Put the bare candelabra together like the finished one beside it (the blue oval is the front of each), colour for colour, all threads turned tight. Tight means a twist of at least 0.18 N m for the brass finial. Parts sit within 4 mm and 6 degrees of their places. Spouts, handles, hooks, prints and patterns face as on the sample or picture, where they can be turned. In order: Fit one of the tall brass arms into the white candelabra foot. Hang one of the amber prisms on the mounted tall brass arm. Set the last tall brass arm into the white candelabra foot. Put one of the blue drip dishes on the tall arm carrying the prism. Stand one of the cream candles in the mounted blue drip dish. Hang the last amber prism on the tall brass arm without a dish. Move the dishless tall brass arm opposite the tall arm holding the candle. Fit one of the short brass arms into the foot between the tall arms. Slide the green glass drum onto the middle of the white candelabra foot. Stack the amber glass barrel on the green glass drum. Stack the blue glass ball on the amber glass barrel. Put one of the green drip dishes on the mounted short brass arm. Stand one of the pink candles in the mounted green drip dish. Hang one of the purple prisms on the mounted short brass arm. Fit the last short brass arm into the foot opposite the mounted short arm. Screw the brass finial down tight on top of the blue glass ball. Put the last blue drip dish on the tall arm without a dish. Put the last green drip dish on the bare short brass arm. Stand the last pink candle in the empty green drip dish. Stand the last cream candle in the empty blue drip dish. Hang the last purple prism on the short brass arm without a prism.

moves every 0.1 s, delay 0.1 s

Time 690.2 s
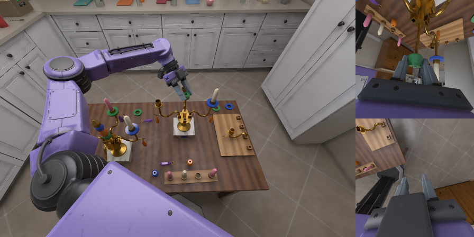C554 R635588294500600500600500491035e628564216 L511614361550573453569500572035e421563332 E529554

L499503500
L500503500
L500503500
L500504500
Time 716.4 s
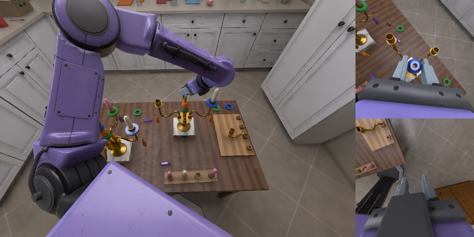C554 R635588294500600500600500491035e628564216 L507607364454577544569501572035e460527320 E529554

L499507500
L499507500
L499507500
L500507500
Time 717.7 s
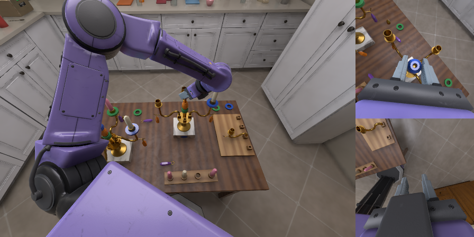C554 R635588294500600500600500491035e628564216 L507612365454577544569500572035e461529321 E529554

L499526499e506512508
L499522500e505511507
L499514500e503508505
Le501504502
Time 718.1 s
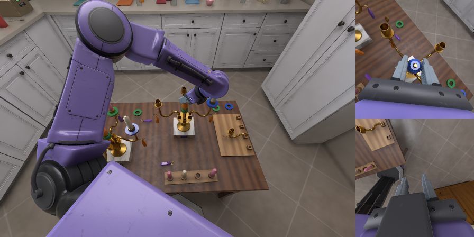C554 R635589294500600500600500491035e628564216 L506620365454577544569501572035e463532323 E529554

hold
hold
hold
L499501499500500500516
hold
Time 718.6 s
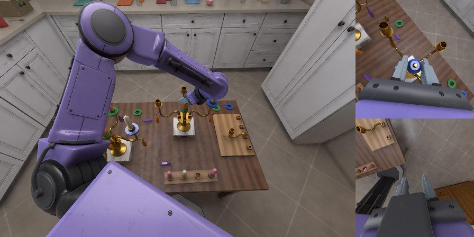C554 R635588294500600500600500491035e628564216 L506621365454577544569500572035e463533324 E529554

hold
hold
L504493497
L510483491
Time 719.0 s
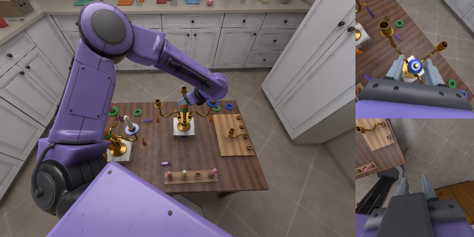C554 R635588294500600500600500491035e628564216 L506621364453577544569500572051e464533324 E529554

L515474486
L517470483500498500500
L514471487499493499500e508489489
L508476495498487497500
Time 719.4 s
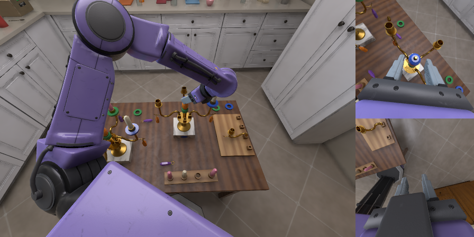C554 R635588294500600500600500491035e628564216 L511613360453577544569500573051e466529320 E529554

L500482505497480496500
L494487514497474495500
L487491520496469494530
L482494524497466492500
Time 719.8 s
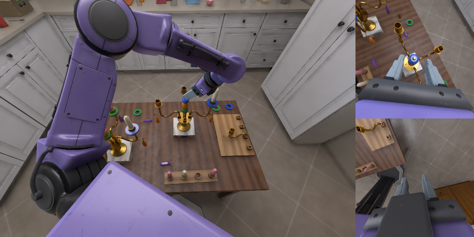C554 R635588294500600500600500491035e629564216 L511607362448580529549500587056e468527318 E529554

L476498526497464491500e493512512
L472501528498464491500e489513514
L468504528499464491500e486514515
L465507528500464491500e483512514
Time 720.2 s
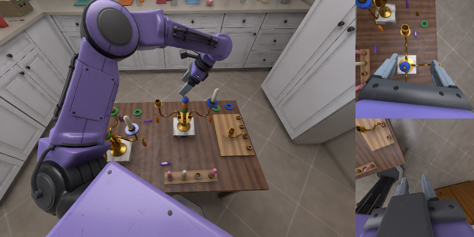C554 R635588294500600500600500491035e628564216 L503606371449586505509500600081e466531322 E529554

L462509527501463492500e480512514
L461511527502463492500e477512513
L459513526503463492500e474512512
L457516525504464492500e471512511
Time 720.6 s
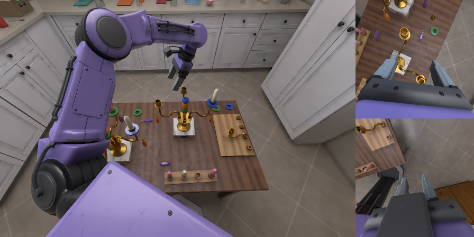C554 R635589294500600500600500491035e628564216 L490609380461591486466500594081e460535326 E529554

L456518524505464492500
L455520522506464493500
L454522521506463494500
L453525519507463495500
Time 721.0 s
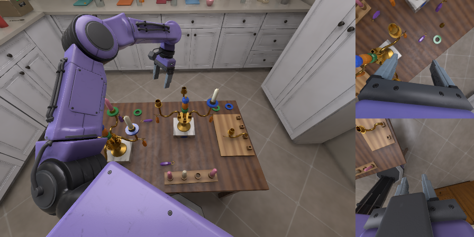C554 R635588294500600500600500491035e629564216 L476615388477595477430500571081e450539329 E529554

L453529518507463495500
L452532516508464496500
L452536514509464497500
L453539511509464498500e467511499
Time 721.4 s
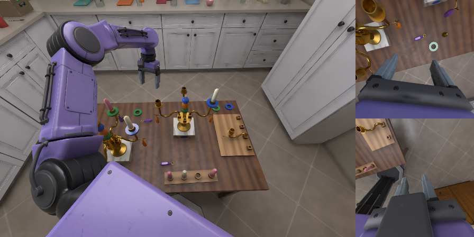C554 R635588294500600500600500491035e629564216 L459625394492597479406500535081e440542331 E529554

L454544508509464499500
L455549506509464499500
L456556503509464500500
L459563500509464501500
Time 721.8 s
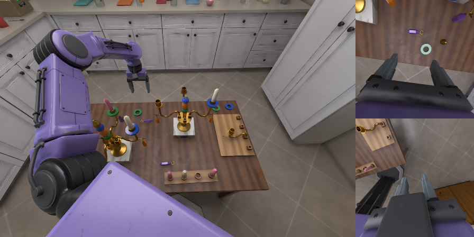C554 R635588294500600500600500491035e629564216 L444641397501599488400500492081e430546330 E529554

L464567497508467502500
L472570495507470503500
L480564495506476503500
L488553496504483502500
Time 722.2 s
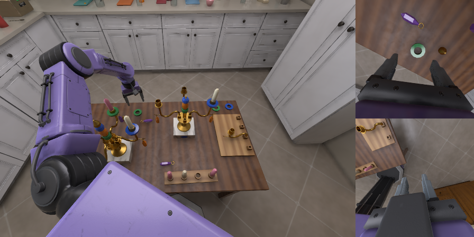C554 R635588294500600500600500491035e629564216 L432664395502600497411500455081e426554332 E529554

L494536498503490501500
L498519499
hold
L501501500
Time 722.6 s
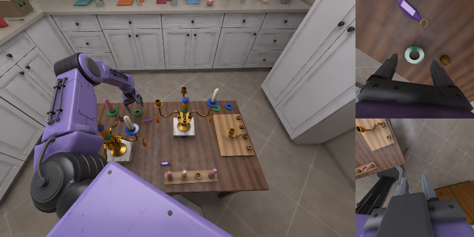C554 R635588294500600500600500491035e629564216 L430675395501600500417500444081e428562334 E529554

hold
hold
L501513500500500501500
L501526500
L501532499
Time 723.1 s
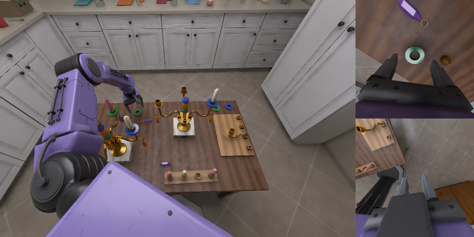C554 R635588294500600500600500491035e629564216 L430676395500600500417500445081e429563335 E529554

L500528500
L500518500
hold
hold
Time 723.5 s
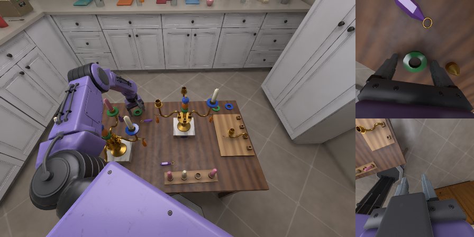C554 R635588294500600500600500491035e629564216 L430686395500600500417500445081e431571336 E529554

hold
L500500500500500500460
L500500500500500500460
L500500500500500500460
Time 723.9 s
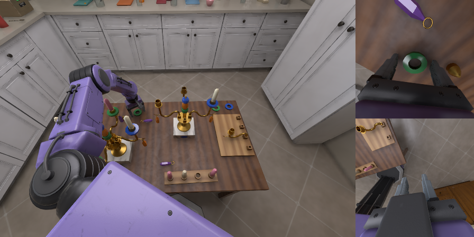C554 R635588294500600500600500491035e628564216 L430687395500600500417500445066e431571336 E529554

L500500500500500500490
L500500500500500500490
L500500500500500500490
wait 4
L500486500500502500500
L503472500500504500500e493475496
L514456500500511500500e493464495
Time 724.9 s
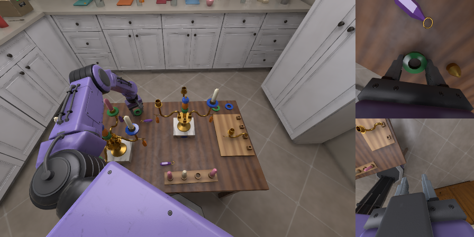C554 R635588294500600500600500491035e629564216 L430686395500600500417500445055e431571336 E529554

L527448500499519500500
L540443500499526500500
L549442501499530499500
L555443501499532499500
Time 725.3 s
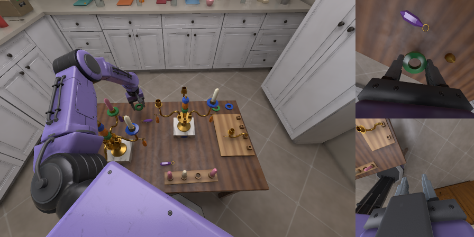C554 R635588294500600500600500491035e629564216 L437670395500600500408500461055e430557334 E529554

L558445501499533499500
L559447501500533499500
L559448501500533499500
L560449501499532499500
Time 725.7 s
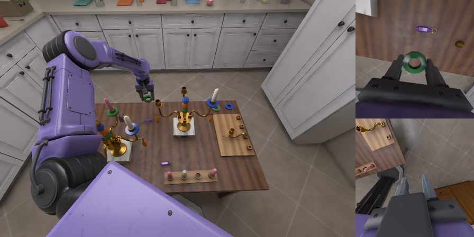C554 R635588294500600500600500491035e629564216 L456651395501600500400501498055e434546331 E529554

L561449501499532500500
L562451500499533500500e523492499
L562451500499534499500
L562454500499534499500
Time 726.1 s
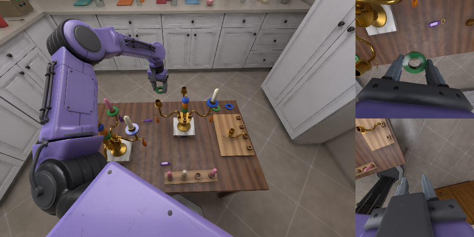C554 R635588294500600500600500491035e628564216 L477634396501600499407501536055e442541330 E529554

L561457501499534499500
L557465500499533499500
L550475500500531499500
L536490499500525500500
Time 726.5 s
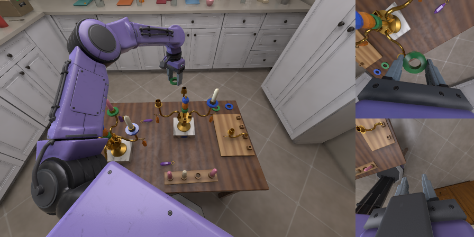C554 R635588294500600500600500491035e629564216 L498619396501600497428503570054e452542331 E529554

L523501499500518500500
L511505500500510500500
hold
L501502500
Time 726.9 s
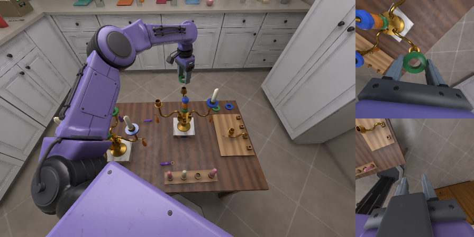C554 R635588294500600500600500491035e628564216 L507617396500600496448503585054e459545331 E529554

hold
hold
hold
L500511500
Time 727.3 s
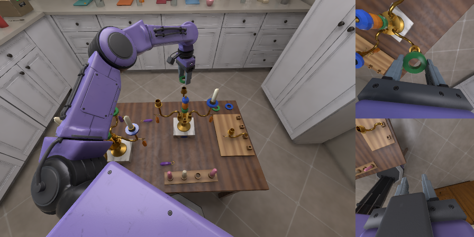C554 R635588294500600500600500491035e628564216 L508618396500600497448503586054e460545332 E529554

L500522499
L500530498
L500528499
L500519499
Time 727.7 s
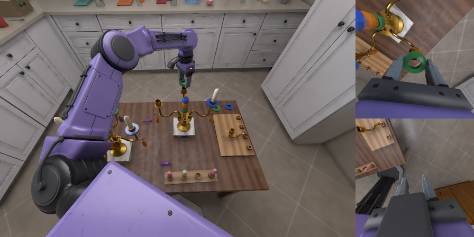C554 R635588294500600500600500491035e628564216 L508625396500600497448503586054e460547332 E529554

hold
hold
hold
hold
